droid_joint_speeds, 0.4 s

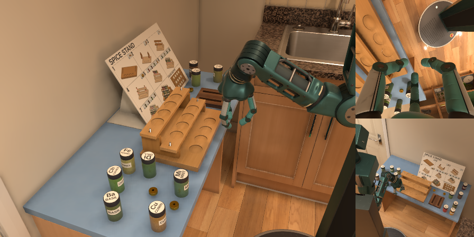R joints 14 -11 131 -34 -94 -134, 306 -119 151, -1 -1 -100, -34 94 -1, 33, tips 0 -25 153, 22 13 152, -21 12 152. Torso joints 829. Base. Camera 446 626 680, 3 -82 -57, -100 -2 -3

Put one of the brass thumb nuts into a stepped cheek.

[-0.70, 0.27, -0.43, -0.02, 0.08, 0.16, 0.77, 0.000, 0.000, 0.000, 0.000, 0.000, 0.000, 0.000, 0.000, 0.000, 0.000, 0.000, 0.000, 0.000]
